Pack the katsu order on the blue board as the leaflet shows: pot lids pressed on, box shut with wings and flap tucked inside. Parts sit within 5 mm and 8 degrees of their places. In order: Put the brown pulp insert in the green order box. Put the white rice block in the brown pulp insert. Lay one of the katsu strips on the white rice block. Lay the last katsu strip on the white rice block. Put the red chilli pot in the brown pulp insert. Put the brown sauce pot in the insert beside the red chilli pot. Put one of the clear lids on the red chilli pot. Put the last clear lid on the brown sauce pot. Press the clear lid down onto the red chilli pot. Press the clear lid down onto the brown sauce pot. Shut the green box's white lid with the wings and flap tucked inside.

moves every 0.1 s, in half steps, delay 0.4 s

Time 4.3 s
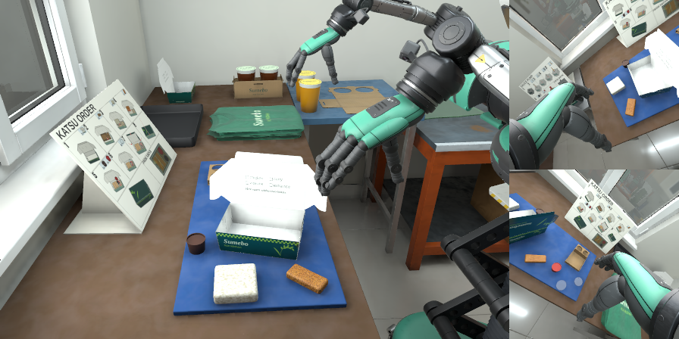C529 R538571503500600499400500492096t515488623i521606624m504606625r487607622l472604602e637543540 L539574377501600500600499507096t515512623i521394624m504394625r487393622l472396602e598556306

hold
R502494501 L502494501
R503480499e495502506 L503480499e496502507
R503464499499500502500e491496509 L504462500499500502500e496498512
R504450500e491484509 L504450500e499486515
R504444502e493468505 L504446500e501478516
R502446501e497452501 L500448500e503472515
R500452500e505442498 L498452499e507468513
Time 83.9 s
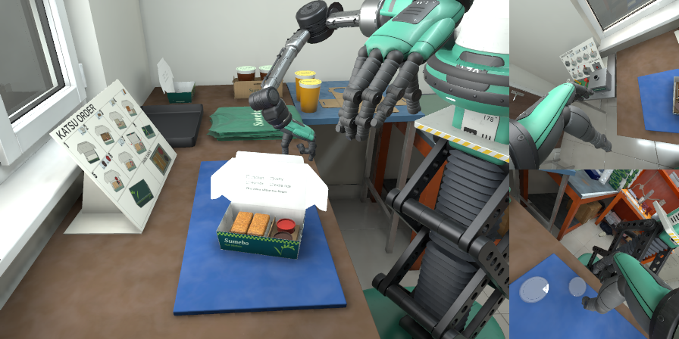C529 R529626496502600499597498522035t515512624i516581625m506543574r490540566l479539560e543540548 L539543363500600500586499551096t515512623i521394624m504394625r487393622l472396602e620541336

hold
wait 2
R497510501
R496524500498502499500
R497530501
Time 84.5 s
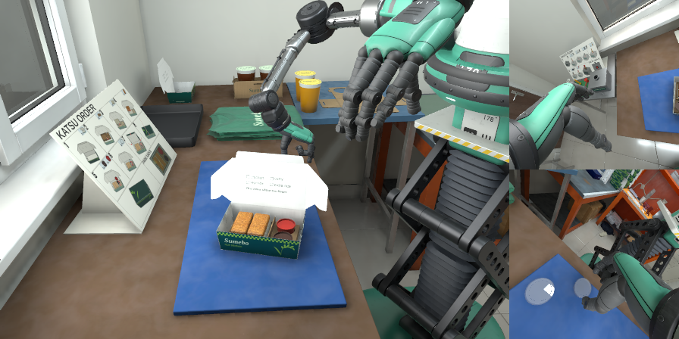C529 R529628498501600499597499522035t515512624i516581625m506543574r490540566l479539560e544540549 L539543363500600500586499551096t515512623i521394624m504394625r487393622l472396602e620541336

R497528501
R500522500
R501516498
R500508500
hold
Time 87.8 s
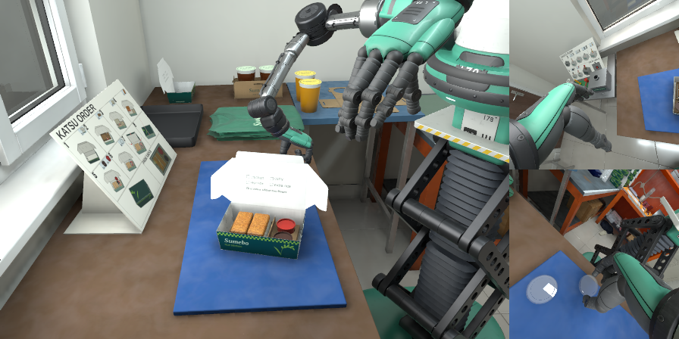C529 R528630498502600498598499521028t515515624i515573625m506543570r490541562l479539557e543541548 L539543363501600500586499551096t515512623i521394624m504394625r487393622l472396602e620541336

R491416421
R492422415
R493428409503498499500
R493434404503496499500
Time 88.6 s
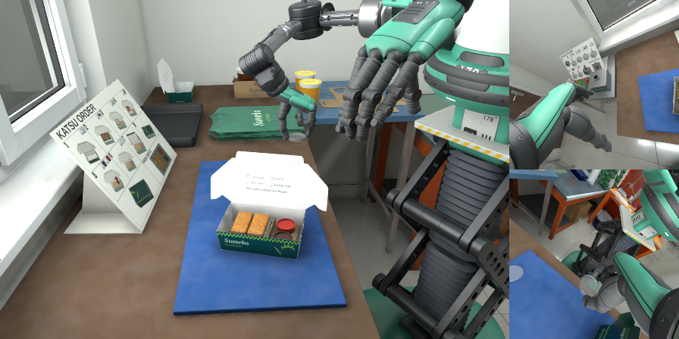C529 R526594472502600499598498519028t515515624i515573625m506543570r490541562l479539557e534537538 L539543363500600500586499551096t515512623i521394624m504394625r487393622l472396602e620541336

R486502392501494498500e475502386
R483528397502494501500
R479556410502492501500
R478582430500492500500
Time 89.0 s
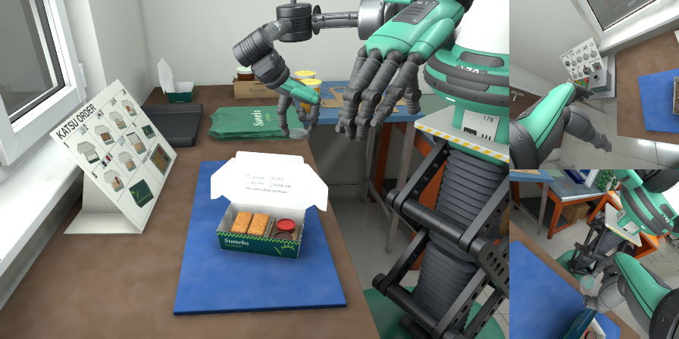C529 R524584451502600502597497523028t515515624i515573625m506543570r490541562l479539557e525536519 L539543363501600500586499551096t515512623i521394624m504394625r487393622l472396602e620541336

R480602456500492500500
R482608477501492503500e512538450
R487602495501492503500e511534465
R489590503499492502500e511532479
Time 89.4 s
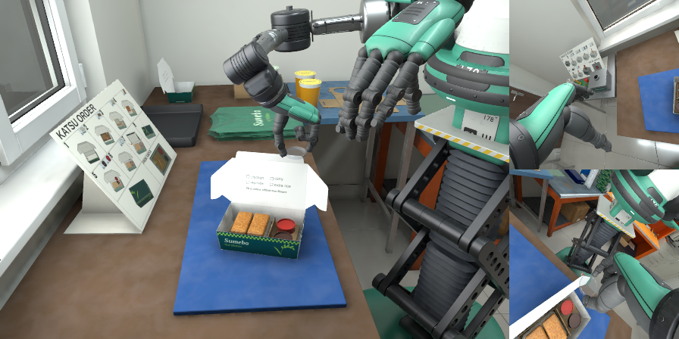C529 R520588430503600504596496527028t515515624i515573625m506543570r490541562l479539557e521538495 L539543363500600500586499551096t515512623i521394624m504394625r487393622l472396602e620540336

R494566508e508526488
R496542507499496502500
R498520504
hold
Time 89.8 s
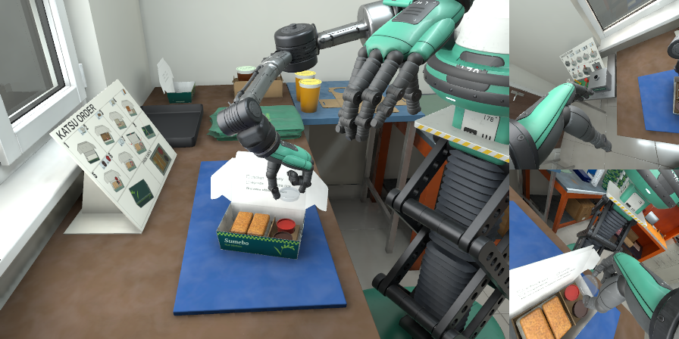C529 R517609423503600505594495532028t515515624i515573625m506543570r490541562l479539557e524546483 L539543363500600500586499551096t515512623i521394624m504394625r487393622l472396602e620541336

R500500500
hold
hold
hold
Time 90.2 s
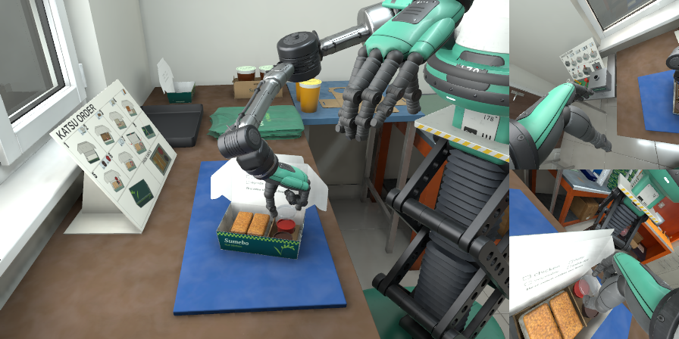C529 R516619424503600505593496535028t515515624i515573625m506543570r490541562l479539557e525550481 L539543363500600500586499551096t515512623i521394624m504394625r487393622l472396602e620540336

hold
R501504503496500498500
R501512503492498498500
R501520503
R499524502
R499522502
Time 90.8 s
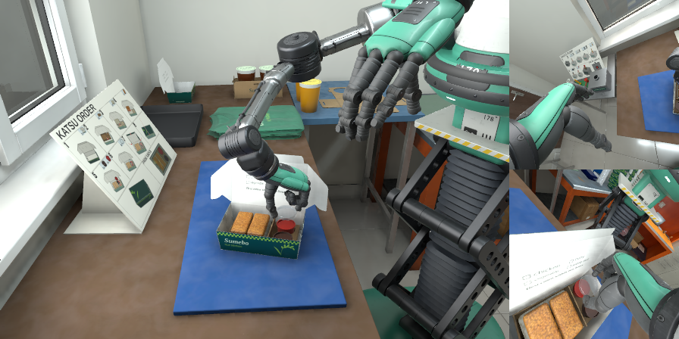C529 R516619424503600504593496535028t515515624i515573625m506543570r490541562l479539557e525550481 L539543363500600500586499551096t515512623i521394624m504394625r487393622l472396602e620540336

R500518500
hold
hold
R502500501
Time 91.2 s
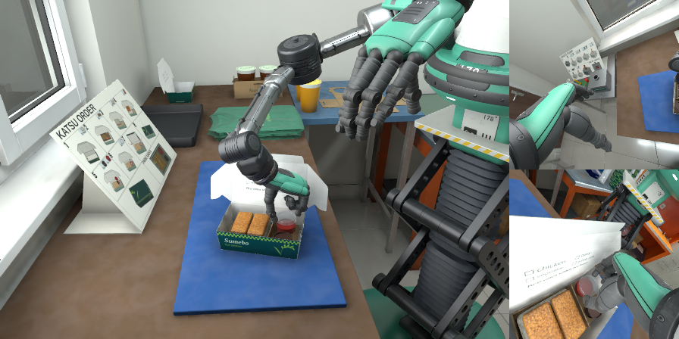C529 R516624424503600501593496536028t515515624i515573625m506543570r490541562l479539557e526552482 L539543363500600500586499551096t515512623i521394624m504394625r487393622l472396602e620540336

hold
hold
R500498500
hold
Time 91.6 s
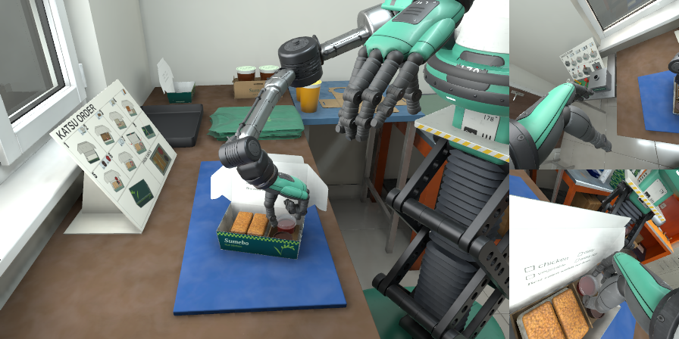C529 R516625424503600501593496536028t515515624i515573625m506543570r490541562l479539557e526553481 L539543363500600500586499551096t515512623i521394624m504394625r487393622l472396602e620540336

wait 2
R500500500
R498502499
hold
Rt500503500
Rt500501500i500499500
Rt500499500i500501500
Rt500499500i500502500
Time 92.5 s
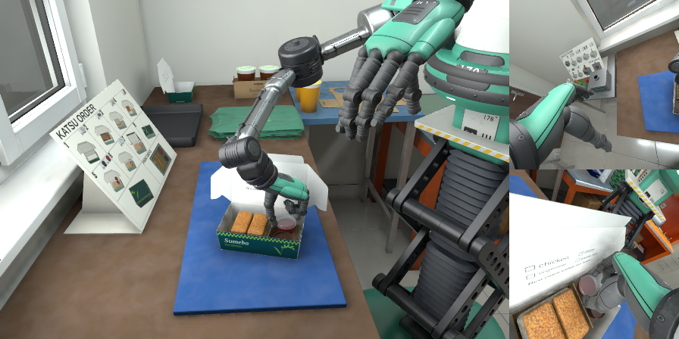C529 R516626424503600501593496536028t515515624i515573625m506543570r490541562l479539557e526553481 L539543363500600500586499551096t515512623i521394624m504394625r487393622l472396602e620540336

Rt500498500i500502500
Rt500497500i500502500
hold
hold
hold
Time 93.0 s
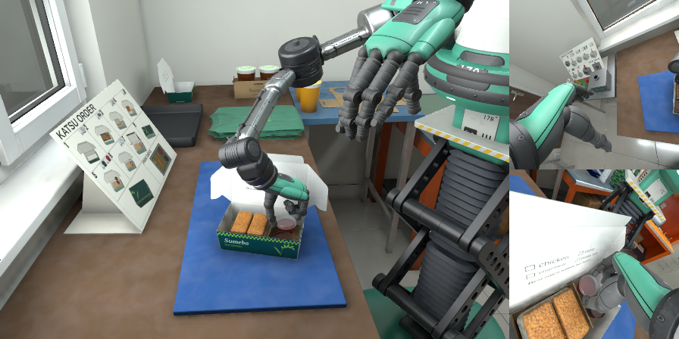C529 R516626424503600501593496536029t515514624i515574625m506543570r490541562l479539557e526553481 L539543363500600500586499551096t515512623i521394624m504394625r487393622l472396602e620540336

hold
R500480500
R502458501t500501500i500502500m500500501r500500501l500500501
R502434501498502499500t500502500i500503500m500500502r500500502l500500502
R503420504500504500500t500501500i500505500m500500503e484462526
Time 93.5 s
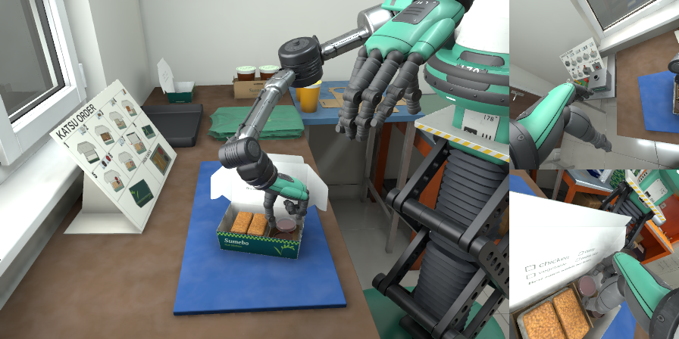C529 R516626424503600501593497536032t515512624i515576625m506543570r490541562l479539557e526553481 L539543363500600500586499551096t515512623i521394624m504394625r487393622l472396602e620540336

R503404506500506500500t500499500i500504500r500500502e484454530
R506396510500508500500i500503500m500500502l500500501e487458534
R510392521500508500500r500499501e490458545
R516400535500508500500e492462554
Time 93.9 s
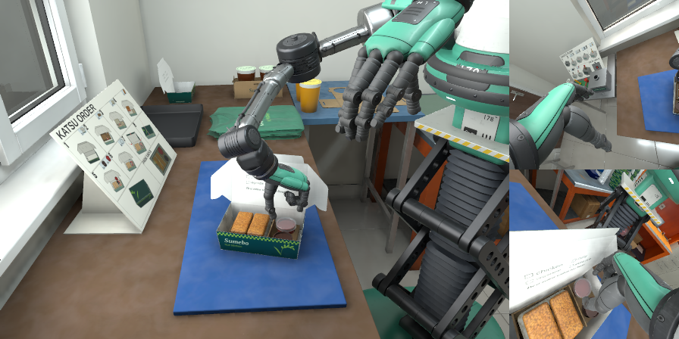C529 R516618424503600501593497536033t515512624i515577625m506543571r490541563l478539558e525551484 L539543363500600500586499551096t515512623i521394624m504394625r487393622l472396602e620540336

R519416555500508500500e496470570
R522438575500506500500e501474586
R522466592500506500500e509486599
R520490605501506498500e520496605
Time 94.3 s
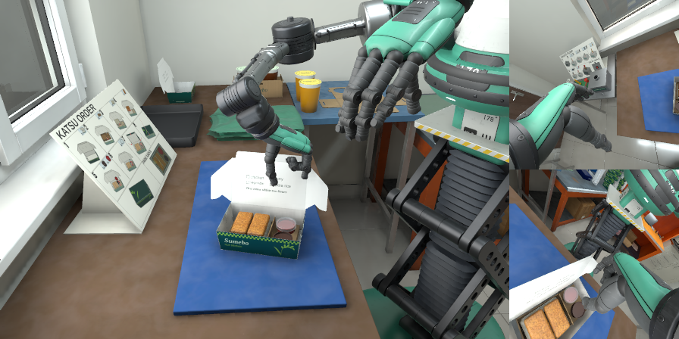C529 R517597427503600500595498531035t514512624i515581625m506543574r490541565l478539559e522541491 L539543363501600501586499551096t515512623i521394624m504394625r487393622l472396602e620540336

R516510609501506498500e529500605
R511524609
R506536607501504498500
R500542604
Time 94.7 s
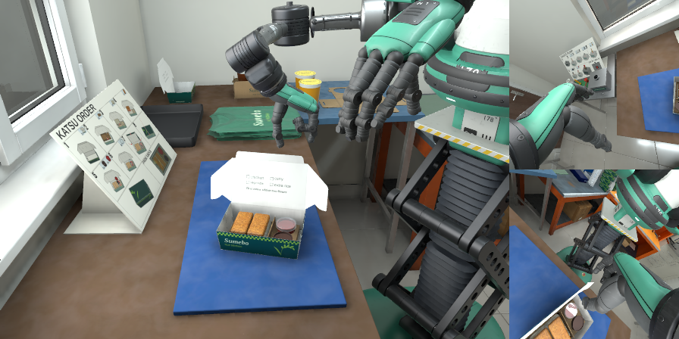C529 R521583441501600500596499527035t514512624i515582625m506543574r490540566l478539559e522536509 L539543363501600501586499551096t515512623i521394624m504394625r487393622l472396602e620541336

R497546602501504498500
R493550600
R488554597502502501500
R485558594
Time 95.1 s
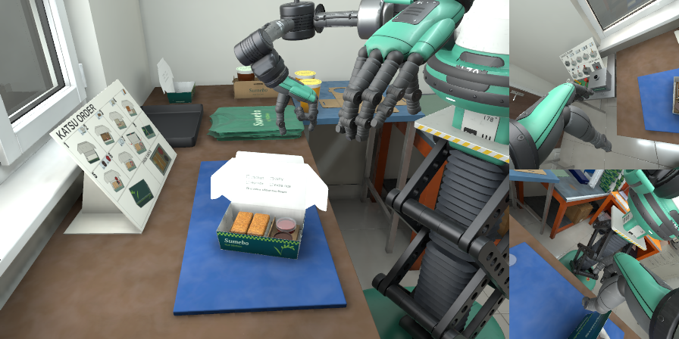C529 R524587464501600499597499523035t514512624i515582625m506543574r490540566l478539559e529536530 L539543363500600501586499551096t515512623i521394624m504394625r487393622l472396602e620541336

R484562588
R481568585
R478574578500500500500
R477576571
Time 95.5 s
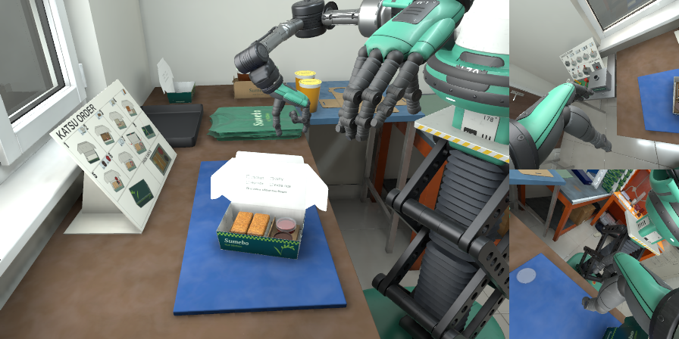C529 R522598484502600499598499521035t514512624i515582625m506543574r490540566l478539559e539536545 L539543363500600501586499551096t515512623i521394624m504394625r487393622l472396602e620541336

R478572561
R482564547
R488546532500498500500
R493530519
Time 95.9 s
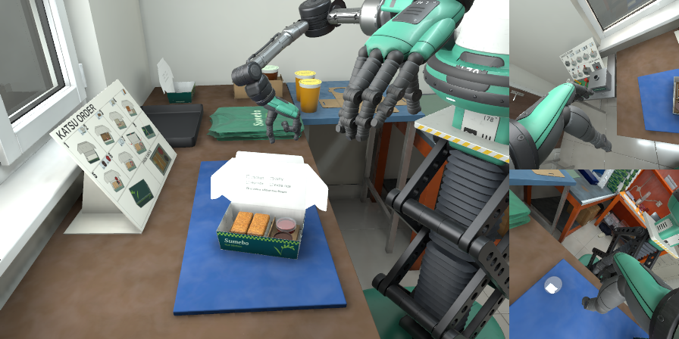C529 R518612502502600499598499521035t514512624i515582625m506543574r490540566l478539559e545537550 L539543363500600500586499551096t515512623i521394624m504394625r487393622l472396602e620541336

R495514509
hold
hold
hold
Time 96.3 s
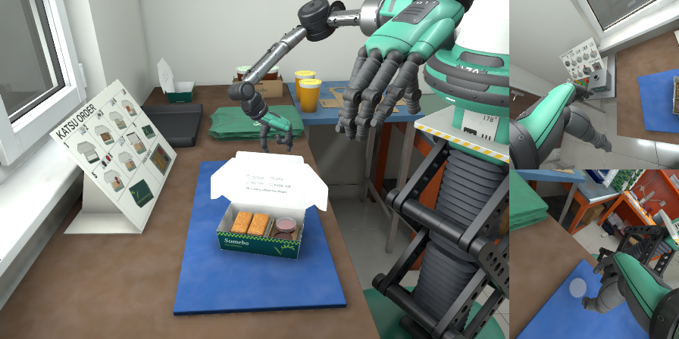C529 R514626513502600499598498521035t514512624i515582625m506543574r490540566l478539559e545539550 L539543363500600500586499551096t515512623i521394624m504394625r487393622l472396602e620541336

hold
hold
hold
R500512500499500502500
R498524499
